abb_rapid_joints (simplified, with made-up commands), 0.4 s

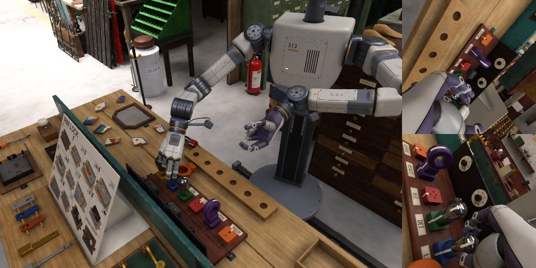R joints 49 33 -34 81 38 -62 -3, 721 -260 89, 25 -15 -96, 90 41 17, 28, tips 14 27 123, 25 68 125, 7 70 125, -10 43 56, -22 41 51. L joints 91 29 -101 115 17 -56 -101, 607 -39 241, 80 -55 25, -28 3 96, 45, tips 15 -17 124, 24 -76 125, 7 -77 126, -10 -40 66, -21 -39 59. Torso joints 706. Base. Camera 1260 206 794, -67 -42 -61, -49 87 -6
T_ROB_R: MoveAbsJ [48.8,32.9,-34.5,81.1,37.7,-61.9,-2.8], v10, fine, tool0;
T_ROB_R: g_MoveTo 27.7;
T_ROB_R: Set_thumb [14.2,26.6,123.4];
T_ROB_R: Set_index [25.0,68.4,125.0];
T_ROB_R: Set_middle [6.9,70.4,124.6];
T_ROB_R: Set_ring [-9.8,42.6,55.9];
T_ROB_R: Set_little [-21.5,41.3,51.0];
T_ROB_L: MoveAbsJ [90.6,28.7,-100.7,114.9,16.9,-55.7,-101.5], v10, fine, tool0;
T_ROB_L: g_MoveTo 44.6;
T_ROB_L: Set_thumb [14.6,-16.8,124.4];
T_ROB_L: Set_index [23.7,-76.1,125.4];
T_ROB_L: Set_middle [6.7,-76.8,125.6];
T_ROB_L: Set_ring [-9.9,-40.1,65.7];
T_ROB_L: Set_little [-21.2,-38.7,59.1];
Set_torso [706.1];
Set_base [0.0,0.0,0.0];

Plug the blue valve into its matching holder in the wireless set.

T_ROB_R: MoveAbsJ [48.9,33.1,-34.3,82.1,37.6,-62.6,-2.3], v10, fine, tool0;
T_ROB_R: g_MoveTo 12.8;
T_ROB_R: Set_thumb [20.0,67.4,104.0];
T_ROB_R: Set_index [21.1,45.9,117.0];
T_ROB_R: Set_middle [5.7,47.0,115.0];
T_ROB_R: Set_ring [-9.9,42.7,55.7];
T_ROB_R: Set_little [-21.1,41.3,50.9];
T_ROB_L: MoveAbsJ [90.7,28.8,-100.7,115.0,17.0,-55.7,-101.5], v10, fine, tool0;
T_ROB_L: g_MoveTo 44.9;
T_ROB_L: Set_thumb [14.8,-16.1,124.3];
T_ROB_L: Set_index [23.7,-76.2,125.3];
T_ROB_L: Set_ring [-10.0,-40.4,65.5];
T_ROB_L: Set_little [-20.9,-38.7,59.1];
Set_base [0.1,0.2,0.0];
